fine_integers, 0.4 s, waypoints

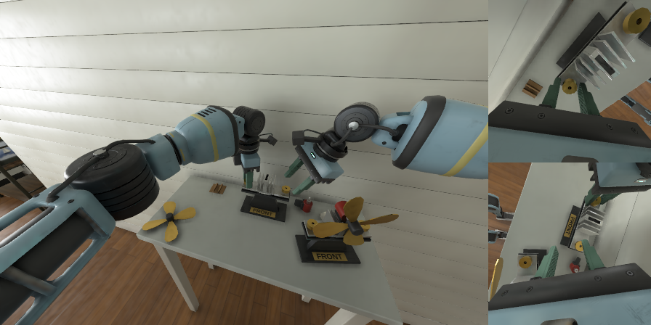R 574 -103 982, 15 41 -90, 90 32 29, 46. L 644 28 920, 0 -1 -100, -96 -28 0, 34. Base. Head 4 34. Camera 219 7 1280, 83 6 -56, 8 -100 0
57387,-10308,98183,-16519,-24609,-6580,4631,64392,2791,92034,25095,-18806,96,3368,0,0,0,780,5921

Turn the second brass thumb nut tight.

60576,-17500,92004,-19959,-19225,-7871,4631,64416,2757,92038,25064,-18815,64,3368,-10,-5,0,806,5931
